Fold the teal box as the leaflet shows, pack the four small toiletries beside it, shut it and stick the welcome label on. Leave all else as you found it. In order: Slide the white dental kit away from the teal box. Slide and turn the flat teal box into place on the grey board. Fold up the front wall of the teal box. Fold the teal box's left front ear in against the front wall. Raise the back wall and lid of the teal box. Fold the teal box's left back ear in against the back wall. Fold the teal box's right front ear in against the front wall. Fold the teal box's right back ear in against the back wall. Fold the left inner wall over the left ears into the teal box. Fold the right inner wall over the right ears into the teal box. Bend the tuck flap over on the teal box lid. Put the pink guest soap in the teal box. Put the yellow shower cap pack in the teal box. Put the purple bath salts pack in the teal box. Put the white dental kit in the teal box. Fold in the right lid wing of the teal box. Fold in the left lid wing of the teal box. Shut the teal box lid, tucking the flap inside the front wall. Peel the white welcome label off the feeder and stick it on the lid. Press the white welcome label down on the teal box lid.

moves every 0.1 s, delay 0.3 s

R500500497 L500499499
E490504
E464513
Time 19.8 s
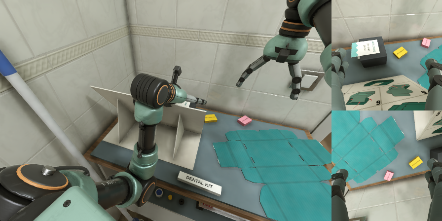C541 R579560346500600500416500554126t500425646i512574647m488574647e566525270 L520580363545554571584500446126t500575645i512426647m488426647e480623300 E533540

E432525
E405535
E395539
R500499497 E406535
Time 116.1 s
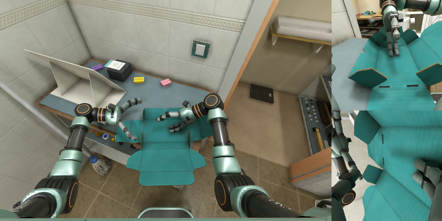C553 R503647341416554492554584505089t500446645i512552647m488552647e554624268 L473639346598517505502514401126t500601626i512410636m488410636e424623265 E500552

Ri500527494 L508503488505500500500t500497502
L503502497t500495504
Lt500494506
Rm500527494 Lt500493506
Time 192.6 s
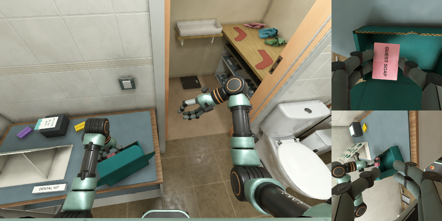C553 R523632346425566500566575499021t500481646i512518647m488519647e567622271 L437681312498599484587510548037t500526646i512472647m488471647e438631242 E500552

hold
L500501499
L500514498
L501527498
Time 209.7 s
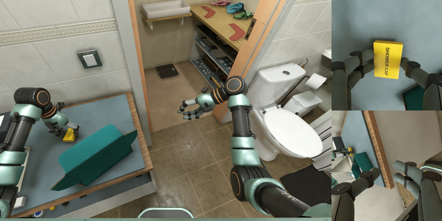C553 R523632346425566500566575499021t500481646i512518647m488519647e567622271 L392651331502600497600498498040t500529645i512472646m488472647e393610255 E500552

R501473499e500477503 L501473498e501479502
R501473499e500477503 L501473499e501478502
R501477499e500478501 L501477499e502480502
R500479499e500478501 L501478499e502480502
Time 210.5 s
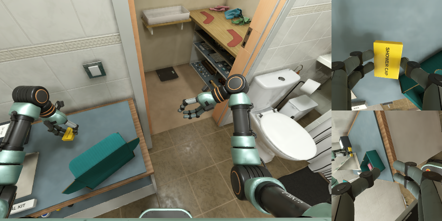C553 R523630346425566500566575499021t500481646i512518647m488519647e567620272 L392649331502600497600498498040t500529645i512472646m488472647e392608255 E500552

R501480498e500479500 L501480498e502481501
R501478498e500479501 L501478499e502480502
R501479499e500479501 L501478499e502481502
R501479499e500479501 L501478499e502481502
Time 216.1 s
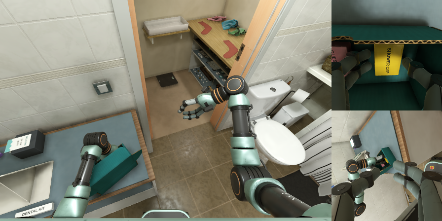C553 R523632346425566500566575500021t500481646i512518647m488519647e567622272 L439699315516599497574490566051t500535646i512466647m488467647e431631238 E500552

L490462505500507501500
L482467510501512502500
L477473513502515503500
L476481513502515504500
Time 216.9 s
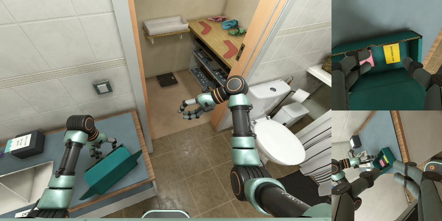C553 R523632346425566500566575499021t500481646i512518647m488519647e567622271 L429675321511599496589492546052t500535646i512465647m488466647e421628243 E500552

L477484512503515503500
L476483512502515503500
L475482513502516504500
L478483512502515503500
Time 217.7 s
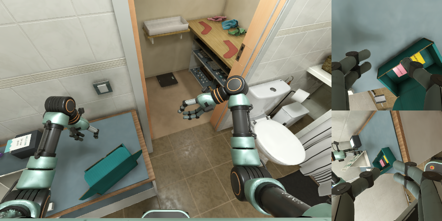C553 R523632346425566500566575499021t500481646i512518647m488519647e567622271 L409662332502600499600498503052t500535646i512465647m488466647e408620255 E500552

hold
hold
E509500
E533502
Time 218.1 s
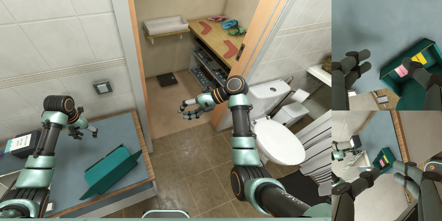C553 R523632346425566500566575500021t500481646i512518647m488519647e567622271 L407661333501600500600499500052t500535646i512465647m488466647e407620255 E500552

E566503
E596505
E612506
E611506
E590505
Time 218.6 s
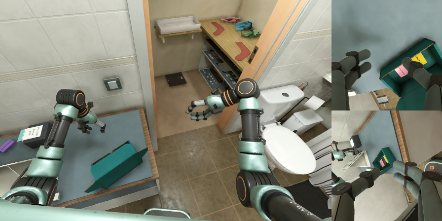C553 R536632343425566509565575492021t500481646i512518647m488519647e572622264 L420661343501600500599499489052t500535646i512465647m488466647e411620266 E507552

E555503
hold
hold
hold
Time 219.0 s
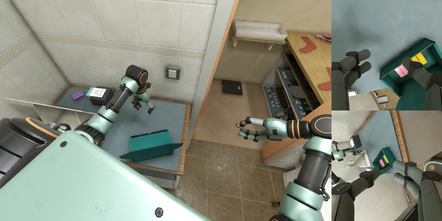C554 R579631320435566538556575467021t500481646i512518647m488519647e580621233 L473661367501600499587499450052t500535646i512465647m488466647e434619300 E530554

hold
hold
hold
hold
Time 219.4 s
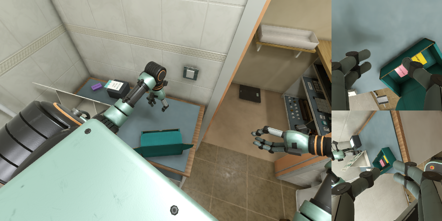C555 R591631309441566546551575459021t500481646i512518647m488519647e580621223 L492661370501600499579499439052t500535646i512465647m488466647e444619309 E538554

B497504498
B493512495
B489520492
B485528489
B481535487
B477542484
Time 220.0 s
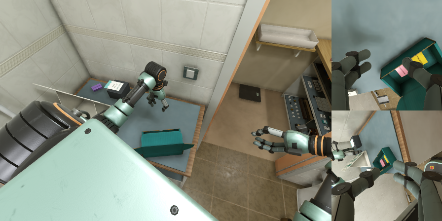C555 R590631309440565546551576459021t500481646i512518647m488519647e579621223 L491660370500600499579500439052t500535646i512465647m488466647e443619308 E538554

B475547482
B472553479
B471555478
B469558477
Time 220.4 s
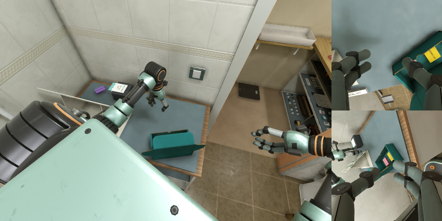C555 R591631309440566546551576459021t500481646i512518647m488519647e582621223 L492660370500600499579499439052t500535646i512465647m488466647e446619308 E538554

B468559477
B467562476
B467562476
B468559477
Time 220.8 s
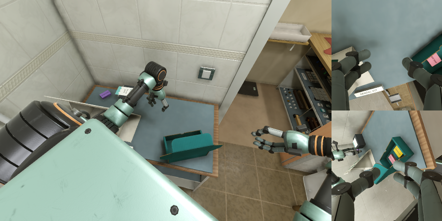C555 R591631309441566546551575459021t500481646i512518647m488519647e583621223 L492661370500600499579499439052t500535646i512465647m488466647e447619308 E538554

B469558477
B471555478
B473551480
B475546482
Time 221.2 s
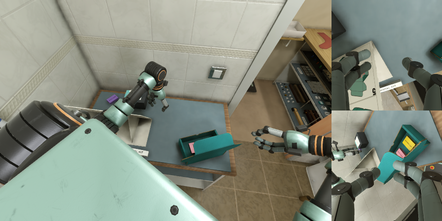C555 R591631309441566546551575459021t500481646i512518647m488519647e584621223 L493661370501600499579499439052t500535646i512465647m488466647e447619308 E538554

B479539485
B482533487
B486526490
B490518493
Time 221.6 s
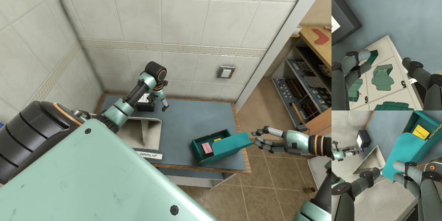C555 R591631309441566546552575459021t500481646i512518647m488519647e584621223 L493661370501600499579499439052t500535646i512465647m488466647e448619308 E538554

B494510496
hold
hold
hold
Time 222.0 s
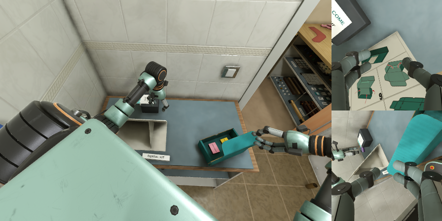C555 R592631309441566546552575459021t500481646i512518647m488519647e582621223 L493661370501600499579499439052t500535646i512465647m488466647e446619308 E538554

hold
hold
hold
R499502499e501503501 L499503499e502504501
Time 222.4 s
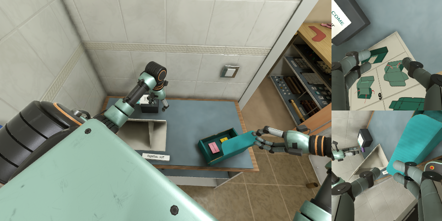C555 R591631309440566546551575459021t500481646i512518647m488519647e579621223 L492661370500600499579499439052t500535646i512465647m488466647e444619309 E538554

R501510499e501510501 L501509499e503511501
R501515499e501515501 L501514499e502516501
R501514499e501514501 L501513499e502515501
R500507499e501508501 L500507499e501508501
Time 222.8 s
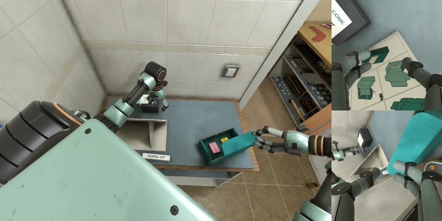C555 R591631309441566546552575459021t500481646i512518647m488519647e580621223 L492661370501600499579499439052t500535646i512465647m488466647e445619309 E538554

R499501498
hold
hold
hold
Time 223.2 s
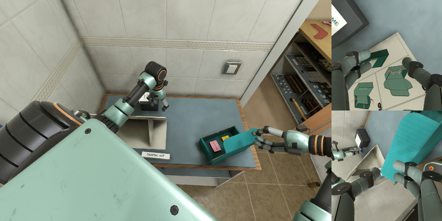C555 R591631309440566546551575459021t500481646i512518647m488519647e580621223 L492660370501600499579499439052t500535646i512465647m488466647e444619308 E538554

L490501504501493500500t500503500i500498500m500498500
L479504510502486500500t500511500i500490500m500490500
L474505512503483499500t500519500i500482500m500481500
L474505512503482499500t500519500i500481500m500480500
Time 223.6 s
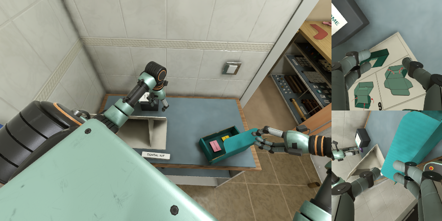C555 R591631309441566546551575459021t500481646i512518647m488519647e580621223 L492661370501600500580499440052t500535646i512465647m488466647e444619309 E538554

L475505511503483500500
L476505511503483500500
L476505512503482500500
L476504512503483500500
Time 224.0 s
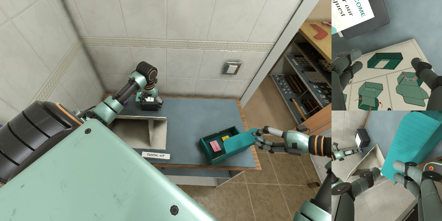C555 R591631309441566546551575459021t500481646i512518647m488519647e580621223 L482663376501600503592501462088t500553646i512448647m488448647e435615310 E538554

L476504511503483500500
L475505511503483500500
L476505511503483499500
L475505511503483499500
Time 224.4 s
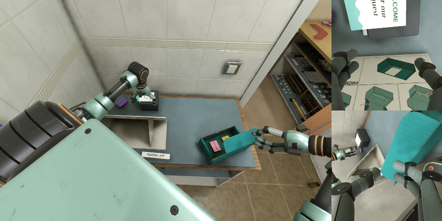C555 R591631309441566546551575459021t500481646i512518647m488519647e580621223 L471666382499600508599502487095t500556646i512445647m488444647e427611311 E538554

L476504511503483500500
L476504511503483500500
L476504512503483500500
L476505512502483500500
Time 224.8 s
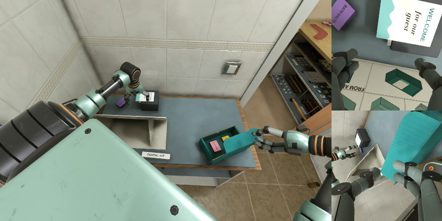C555 R591631309441566546551575459021t500481646i512518647m488519647e580621223 L460668387498599511599501513095t500556646i512445647m488444647e421607312 E538554

L476505512503483500500
L476504511503483500500
L476504511503483500500
L476504511503483500500
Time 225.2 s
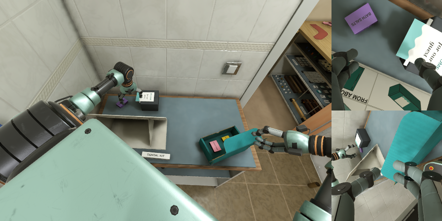C555 R591631309441566546551575459021t500481646i512518647m488519647e580621223 L450671393495599514592500538095t500556646i512445647m488444647e418604314 E538554

L476505511503483500500
L476504512503483500500
L476504512503483500500
L478504510503484500500
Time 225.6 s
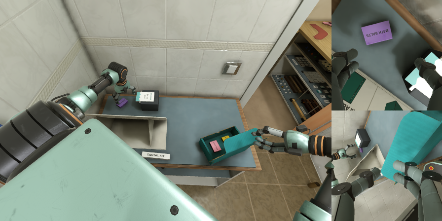C555 R591631309441566546551575459021t500481646i512518647m488519647e580621223 L440673398492598516582498558095t500556646i512445647m488444647e418602315 E538554

L487502505502490500500
L496500501
L500498499
hold
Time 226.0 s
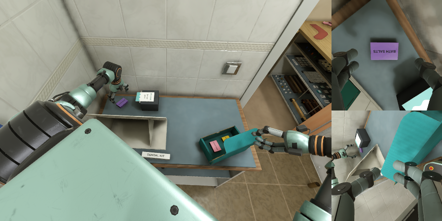C555 R591631309441566546551575459021t500481646i512518647m488519647e580621223 L429676404488598517563495578095t500556646i512445647m488444647e419601318 E538554

hold
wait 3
L501498498
hold
hold
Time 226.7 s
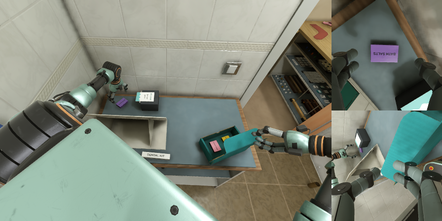C555 R591631309441566546551575459021t500481646i512518647m488519647e580621223 L429676404487598517562494578095t500556646i512445647m488444647e420601318 E538554

hold
L500515498500499500500t500494500i500504500m500504500
L500530498
L501531498i500504500m500504500
L501524499i500504500m500504500
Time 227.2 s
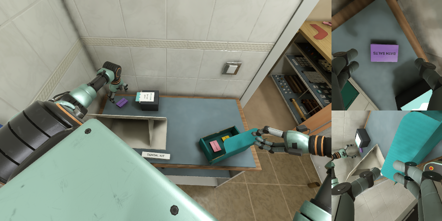C555 R591631309441566546551575459021t500481646i512518647m488519647e580621223 L429676404487598517562494578095t500556646i512445647m488444647e420601318 E538554

L500520498i500504500m500505500
L500517497i500504500
L500509498t500498500i500504500m500505500
Lt500497500i500504500m500505500
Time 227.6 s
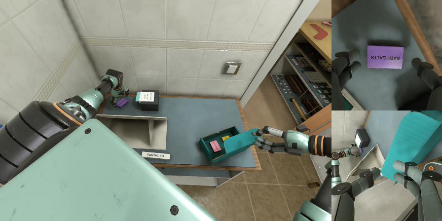C555 R591631309441566546551575459021t500481646i512518647m488519647e580621223 L429689404487598516562495579085t500551646i512449647m488448647e428605319 E538554

R500499499 Lt500497500i500504500
Lt500497500i500505500m500505500
Lt500497500i500505500
Lt500497500i500505500m500505501
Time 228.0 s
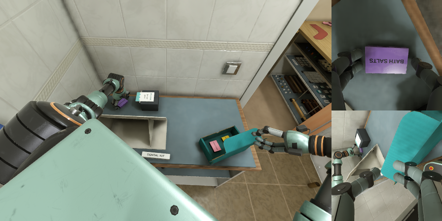C555 R591631309441566546551575459021t500481646i512518647m488519647e580621223 L429693404487598516562495579080t500549646i512453647m488452646e431606321 E538554

L501500499501500500500i500505500m500506501
Lt500497500i500505500m500501501
Li500505500
Lt500500499i500501500
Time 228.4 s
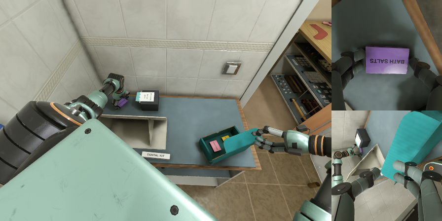C555 R591631309441566546551575459021t500481646i512518647m488519647e580621223 L429693404487598516562495579075t500547646i512458647m488452646e432606321 E538554

Lt500497500i500503500m500505500
Lt500493499i500505499m500508500
Lt500492500i500506499m500509500
Lt500491500i500508499m500510500
Li500510499m500511500
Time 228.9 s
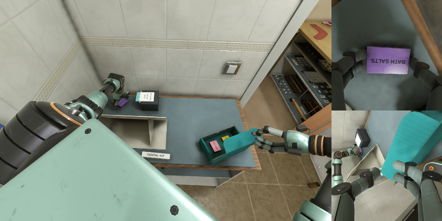C555 R591631309441566546551575459021t500481646i512518647m488519647e580621223 L429693404486598516562495579072t500546645i512461647m488452647e432606321 E538554

Lt500492499i500511499
L501498499t500492499i500512499m500507500
L500489499t500491499i500513499
L499477499m500503500
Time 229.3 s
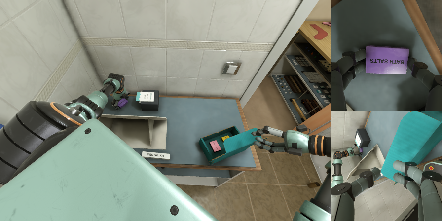C555 R591631309441566546551575459021t500481646i512518647m488519647e580621223 L429693404486598516562495579067t500542646i512460647m488457646e432606321 E538554

L501464498
L504457496500503500500
L512463492499509500500
L520474488498514500500
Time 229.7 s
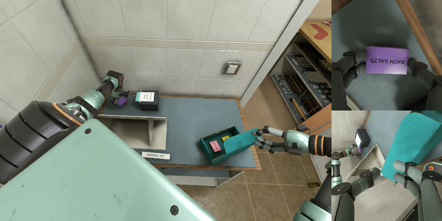C555 R591631309441566546551575459021t500481646i512518647m488519647e580621223 L429689404487598517562495579065t500542646i512461647m488459647e428605318 E538554

L524484486497516500500
L525489486497517500500
L525493486497518500500
L524493487497517500500
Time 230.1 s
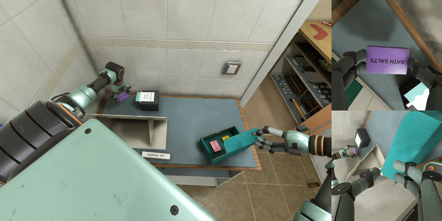C555 R591631309441566546551575459021t500481646i512518647m488519647e581621223 L434675401488598517570496571065t500542646i512461647m488459647e418601316 E538554

L524493486497517500500
L524493486498517500500
L524493486498517500500
L525493486497517500500
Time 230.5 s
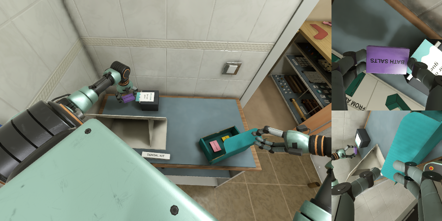C555 R591631309441566546551575459021t500481646i512518647m488519647e580621223 L446671395493599515588499548065t500542646i512461647m488459647e417602314 E538554

L524493487497517501500
L525493487497517501500
L524493487497517500500
L525493486497517500500
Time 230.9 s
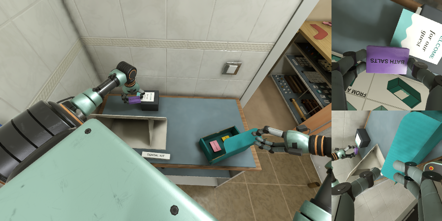C555 R591631309441566546551575459021t500481646i512518647m488519647e580621223 L457669390496599513597501523065t500542646i512461647m488459647e419605313 E538554

L524493486498517500500
L524493486498517500500
L525493486497517500500
L525493487497517500500
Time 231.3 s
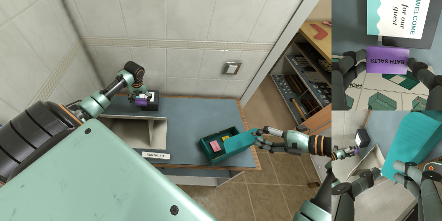C555 R591631309441566546551575459021t500481646i512518647m488519647e580621223 L467666384498600509600502498065t500542646i512461647m488459647e424608312 E538554

L525493487497517500500
L525493486498518500500
L525493486498517500500
L524493486497517501500
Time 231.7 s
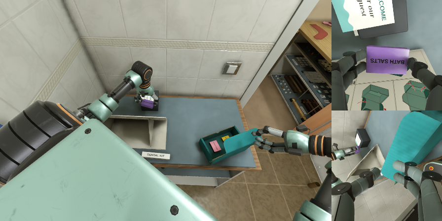C555 R591631309441566546551575459021t500481646i512518647m488519647e580621223 L478664379500600506596502472065t500542646i512461647m488459647e431613311 E538554

L524493487497517501500
L523494487498516500500
L515495491499510500500
hold
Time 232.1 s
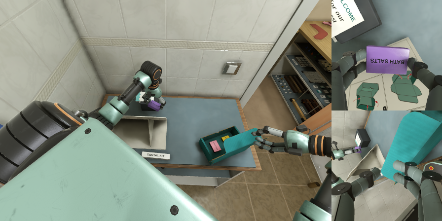C555 R591631309441566546551575459021t500481646i512518647m488519647e580621223 L489661374500600502586501449065t500542646i512461647m488459647e440617310 E538554

hold
hold
hold
hold
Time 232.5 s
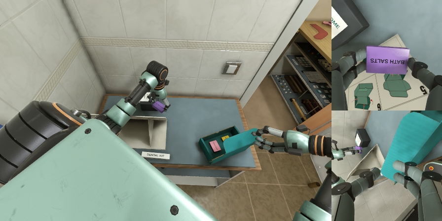C555 R591631309441566546551575459021t500481646i512518647m488519647e580621223 L494660371500600500579500438065t500542646i512461647m488459647e446619309 E538554

L500500499
hold
hold
L499499499
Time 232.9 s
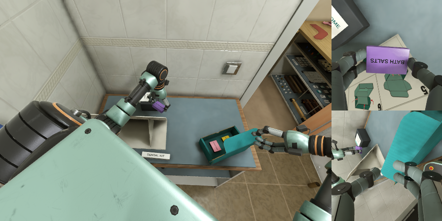C555 R591631309441566546551575459021t500481646i512518647m488519647e580621223 L494660371500600500579500439065t500542646i512461647m488459647e446619309 E538554

hold
B501499500
B504494500
B510485500
B518474501
B525464501
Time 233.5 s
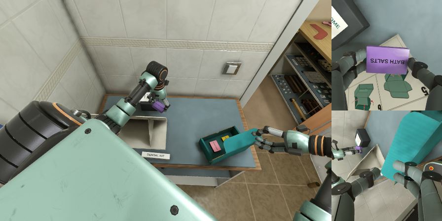C555 R591631309441566546551575459021t500481646i512518647m488519647e580621223 L494661371500600500579500439065t500542646i512461647m488459647e446619309 E538554

B530457501
B534452500
B535449501
B536448501
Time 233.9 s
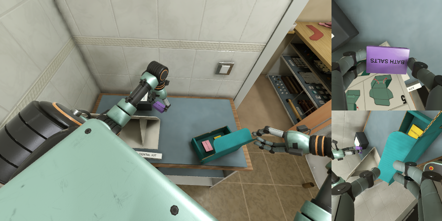C555 R592631309441566546552575459021t500481646i512518647m488519647e579621223 L495661371500600500579500439065t500542646i512461647m488459647e446619309 E538554

B534450501
B532454501
B527462501
B522469500
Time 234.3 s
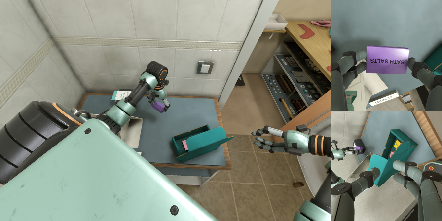C555 R591631309441566546551575459021t500481646i512518647m488519647e576621223 L493661371500600500579500439065t500542646i512461647m488459647e442619309 E538554

B515479500
B508489500
hold
hold
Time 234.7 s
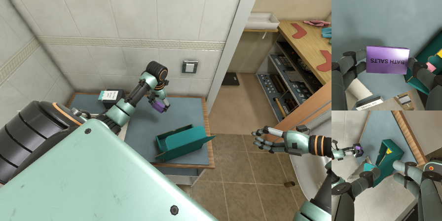C555 R590631309440565546551576459021t500481646i512518647m488519647e578621223 L493660371500600500579501439065t500542646i512461647m488459647e444619309 E538554

hold
hold
hold
hold
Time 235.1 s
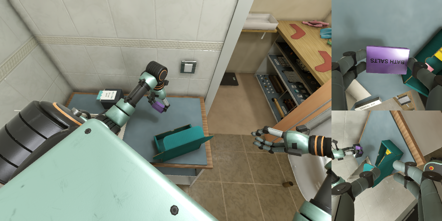C555 R591631309441566546551575459021t500481646i512518647m488519647e580621223 L493660371500600500579500439065t500542646i512461647m488459647e446619309 E538554

hold
hold
hold
L500499497500499500500
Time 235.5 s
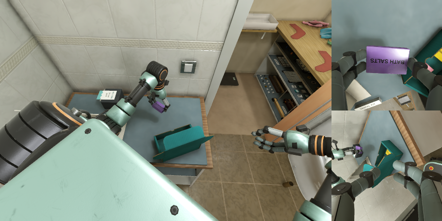C555 R591631309440566546551575459021t500481646i512518647m488519647e579621223 L493661371500600500579500439065t500542646i512461647m488459647e446619309 E538554

L506502490499493500500
L511506482498487500500
L513508478498484500500
L513507477498484501500
